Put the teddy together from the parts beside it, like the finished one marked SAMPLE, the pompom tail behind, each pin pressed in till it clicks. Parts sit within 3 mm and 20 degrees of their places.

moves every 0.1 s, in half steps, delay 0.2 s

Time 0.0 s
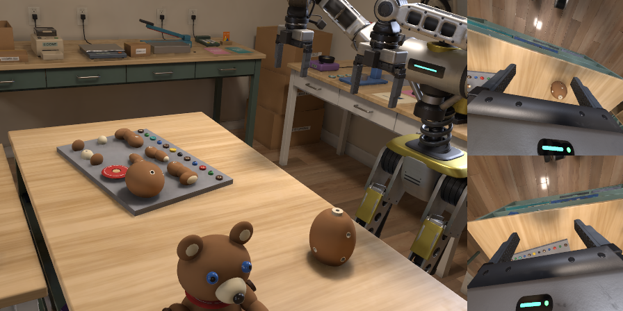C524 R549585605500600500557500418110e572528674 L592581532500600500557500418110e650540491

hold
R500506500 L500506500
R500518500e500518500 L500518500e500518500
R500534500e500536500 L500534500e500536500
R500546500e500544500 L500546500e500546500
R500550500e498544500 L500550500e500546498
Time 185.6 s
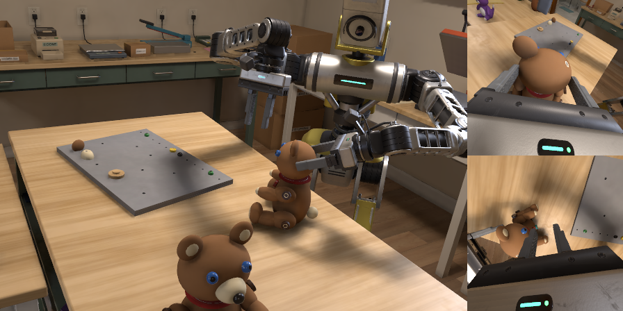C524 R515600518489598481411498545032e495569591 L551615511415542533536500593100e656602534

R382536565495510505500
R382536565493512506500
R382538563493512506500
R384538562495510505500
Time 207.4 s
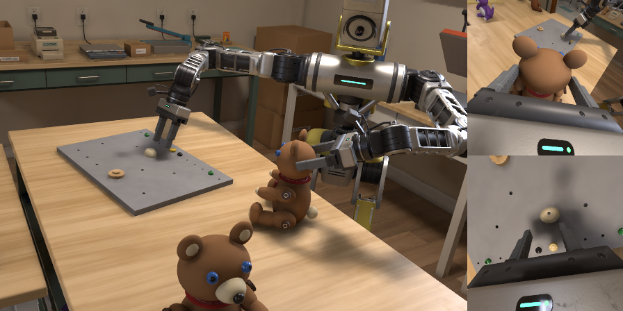C524 R462641584484597485442503581026e480591664 L551615511415542533536500593099e656601534

R532510502518506481500
R513516501510502491500
R504514501503502497500
R502508500
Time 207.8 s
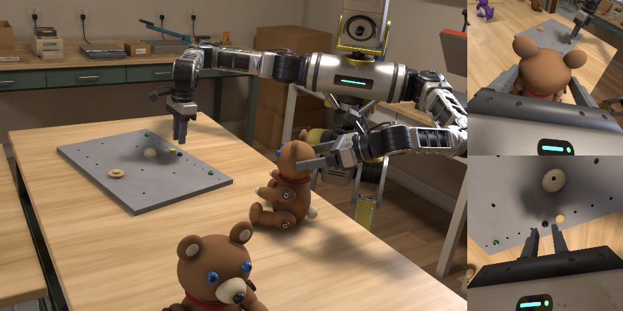C524 R470641585499600500447500585026e478590657 L551615511415542533536500593099e656601534

hold
hold
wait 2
R500514500
R500528500
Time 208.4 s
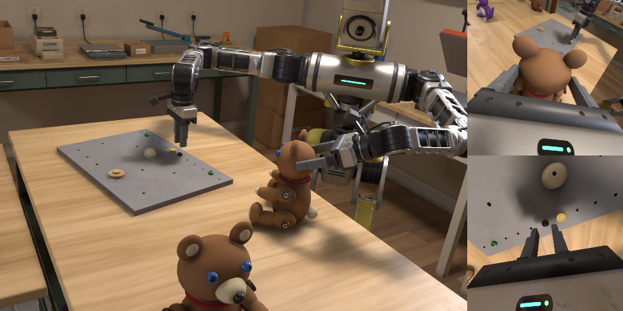C524 R470643585500600500447500585026e478590657 L551615511415542533536500593099e656601534

R499536502500498498500
R499536502
R500528500
R502516500
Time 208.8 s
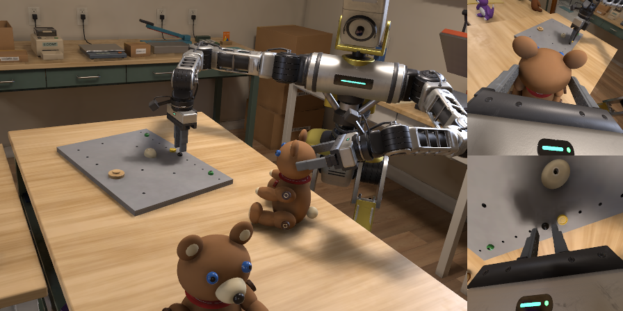C524 R470649585501600500446500584026e478590657 L551615511415542533536500593099e656601534

R500506500
hold
hold
R500500500500500500474
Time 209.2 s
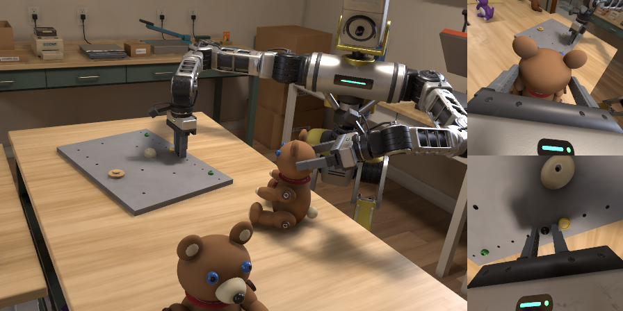C524 R470652585501600500446500584026e478590657 L551615511415542533536500593099e656601534

hold
hold
hold
hold
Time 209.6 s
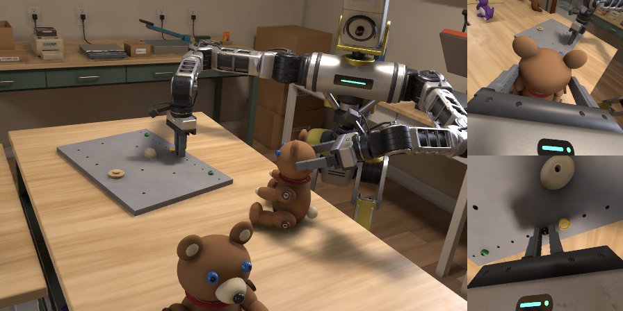C524 R470652585501600500446500584015e478590657 L551615511415542533536500593099e656601534

hold
R500496500
R500490500
R500480500
R498472499
R489462499
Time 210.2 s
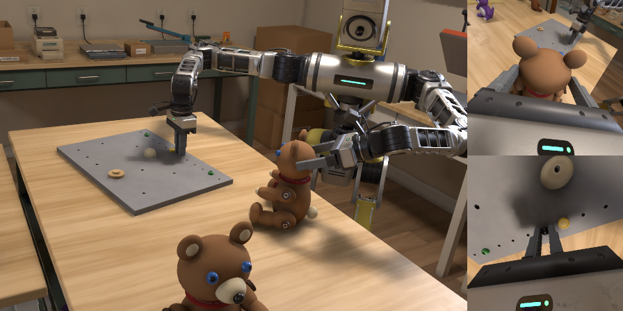C524 R470649585501600500446500584015e478590657 L551615511415542533536500593099e656601534

R476452496
R453448493
R434452492
R426466492
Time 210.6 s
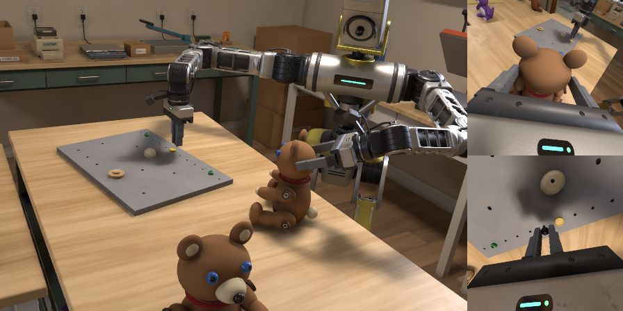C524 R464640584501600500446501584015e477589655 L551615511415542533536500593099e656601534

R432482491
R452500491
R474514496
R489518499
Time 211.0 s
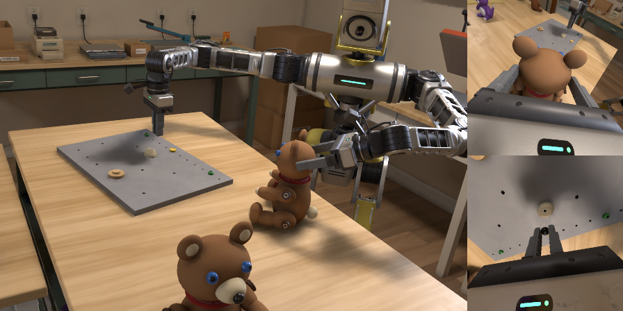C524 R451635583501600500446501584015e476588650 L551615511415542533536500593099e656601534

R496516499
hold
hold
hold
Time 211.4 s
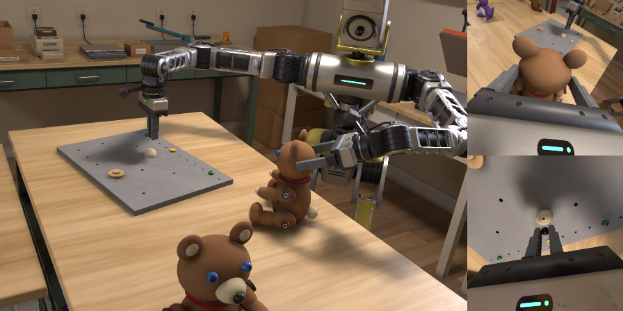C524 R449638583501600500446500584015e476588649 L551615511415542533536500593099e656601534

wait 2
R495510497
R492518494
R492524492
R492524494
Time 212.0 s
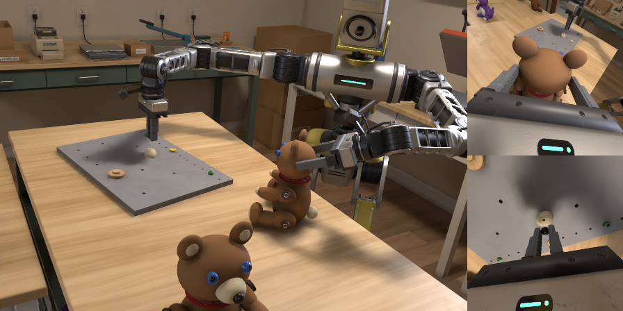C524 R448641582501600500446500584015e476588648 L551615511415542533536500593099e656601534

R495522497
R498520499
R500520500
R500520500
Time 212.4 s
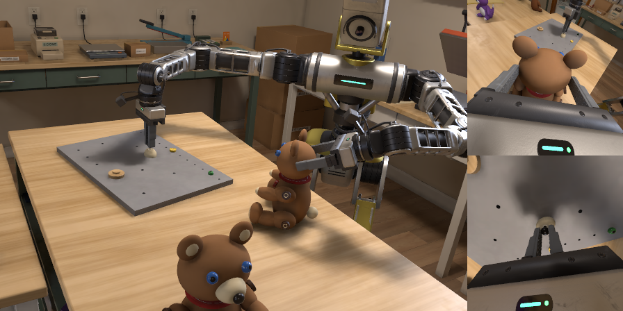C524 R447645581501600500446500584015e476589647 L551615511415542533536500593099e656601534

R500516500
R500516500
hold
hold
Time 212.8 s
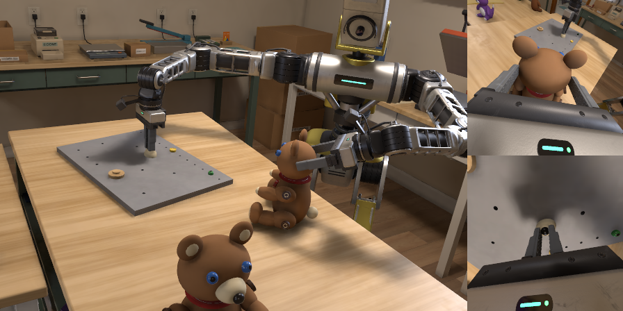C524 R447647581500600500447500584015e476589647 L551615511415542532536500593099e656602534

hold
R500510500
R500504500
R500492500
R500478500500500498500
R503462497499498496500
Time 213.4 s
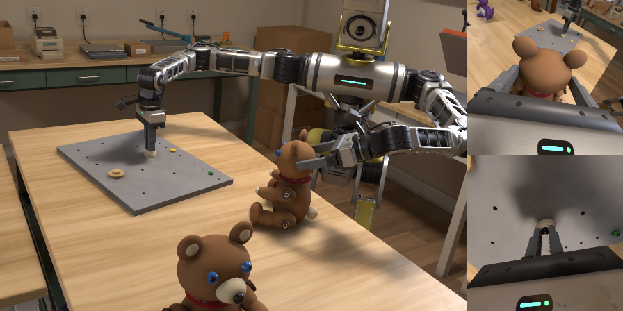C524 R447647581500600500446500584015e476589647 L551615511415542533536500593099e656602534

R510454491497492495500
R531458476490478484500
R554468460484460471500e498488484 Le500502500
R573482444474446461500
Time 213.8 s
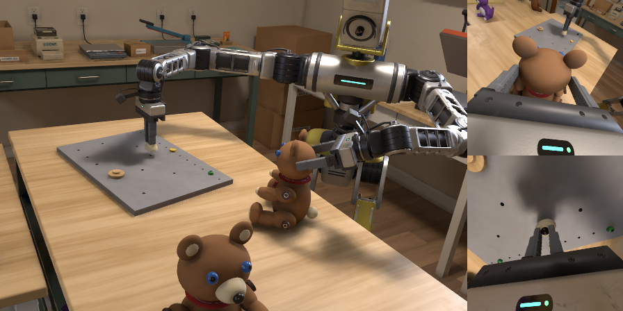C524 R450638579507600496440507580015e476588646 L551615511415542533536500593099e656601534

R587490435464436455500
R592496433458434455500
R593492429449436455500
R591490429442440457500
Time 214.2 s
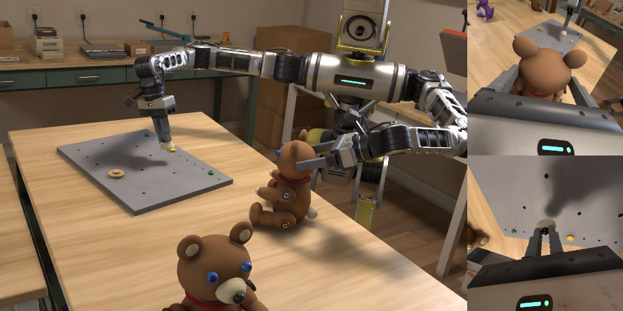C524 R466635567536592485421539547015e475587640 L551615511415542533536500593099e656602534

R592490431436446460500
R590490432429452464500
R588488432425458465500
R588486432421464466500e507530455
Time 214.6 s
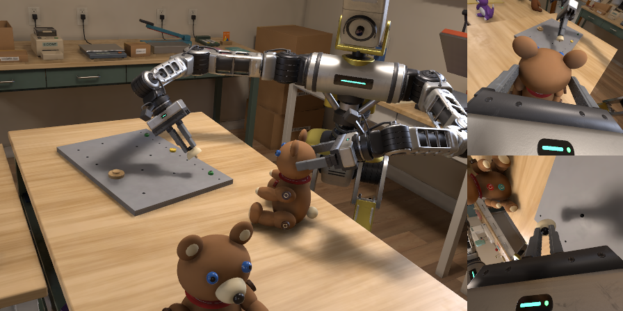C524 R488633550573562472432571479015e475591632 L551615511415542533536500593099e656602534

R586486433417470467500
R584486433415478468500
R580486434415486468500
R575484440421494473500
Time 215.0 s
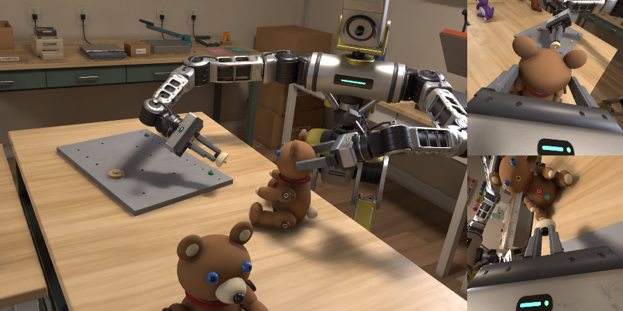C524 R506629535591522465459554426015e478599621 L551615511415542533536500593099e656602534

R570484449433498478500
R557486463455500485500
R543488475475502490500
R527490485489502497500
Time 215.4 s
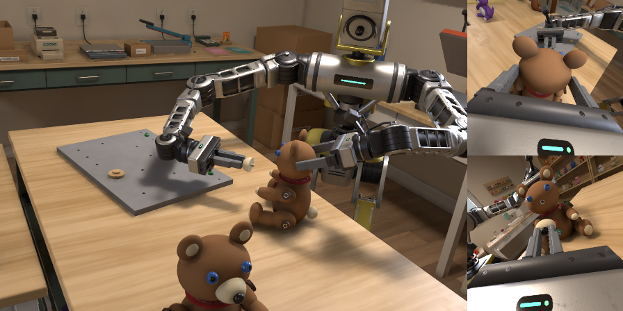C524 R521626524593489466468518407015e484611610 L551615511415542533536500593099e656602534

R518492491
hold
hold
hold
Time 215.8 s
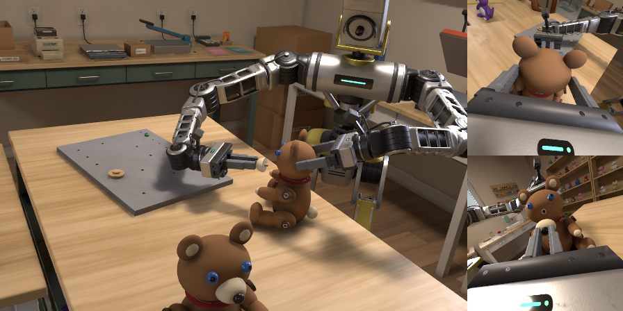C524 R525624521593486466467514406015e485612609 L551615511415542533536500593099e656602534

hold
hold
R503490497
R509480494e497486497
R515474492
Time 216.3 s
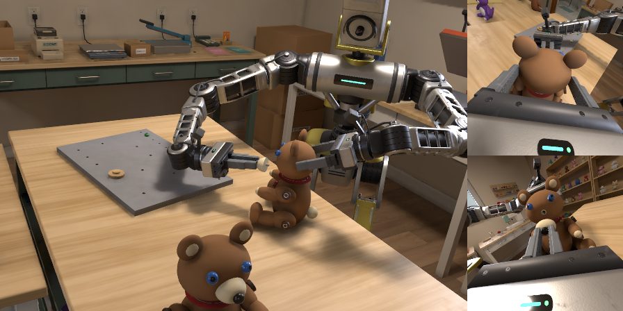C524 R526624521593486465467514407015e485612609 L551615511415542533536500593099e656602534

R516474490
R516482492
R516490492
R517494494
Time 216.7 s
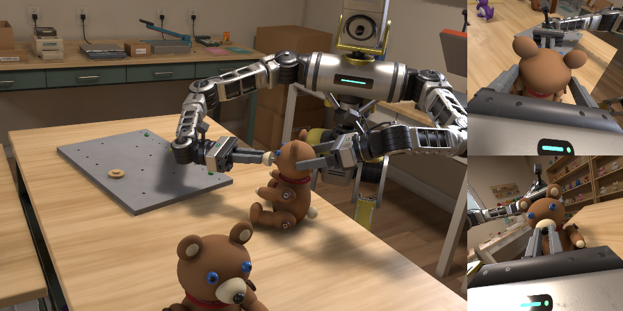C524 R529619519593486466467514406015e484609608 L551615511415542533536500593099e656602534

R519496493 L499502502
R521498493 L489502505
R521498493 L481502507
R523496494 L476502510
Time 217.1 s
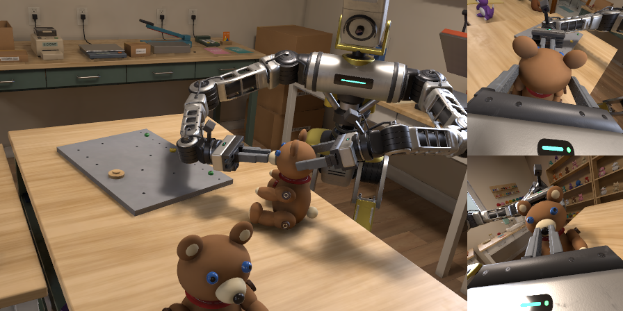C524 R532618518593486465467514407015e485610607 L551615511415542532536500593099e656601534

R527496493 L472502513
L473502515
hold
R526496496 L481502513
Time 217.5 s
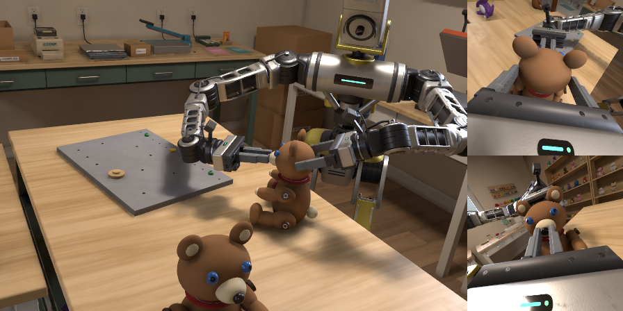C524 R532618517592486464466514407015e485610607 L550614510416544532535499594099e655601534

R522498498 L490502509
L496502507
L499502504
R516498496
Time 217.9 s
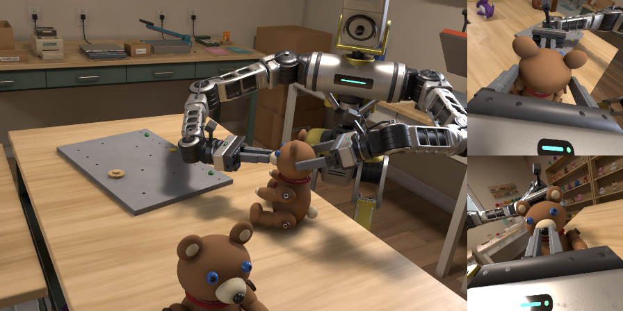C524 R533618517592486465466514407015e485610607 L551615510416543532536500593099e656601534

L495502503
hold
hold
R512500499500498500507
hold
